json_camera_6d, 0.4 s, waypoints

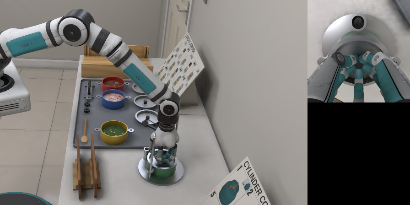R 33 217 1432, -10 84 53, 99 10 2, 12, tips 0 -13 147, 13 -4 146, 8 11 146, -8 11 146, -13 -4 146. Base. Camera 997, 9 -84 -53
{"arm": {"position": [0.033, 0.217, 1.432], "rotation": [0.036, -0.529, 0.848, 0.995, 0.100, 0.020], "gripper": 0.012, "thumb": [0.000, -0.013, 0.147], "index": [0.013, -0.004, 0.146], "middle": [0.008, 0.011, 0.146], "ring": [-0.008, 0.011, 0.146], "little": [-0.013, -0.004, 0.146]}, "base": [0.000, 0.000, 0.000]}

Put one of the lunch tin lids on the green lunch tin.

{"arm": {"position": [0.033, 0.216, 1.432], "rotation": [0.045, -0.528, 0.848, 0.994, 0.106, 0.013], "gripper": 0.013, "thumb": [0.000, -0.014, 0.147], "index": [0.014, -0.004, 0.146], "middle": [0.009, 0.013, 0.147], "ring": [-0.008, 0.013, 0.147], "little": [-0.014, -0.004, 0.147]}, "base": [0.000, 0.000, 0.000]}
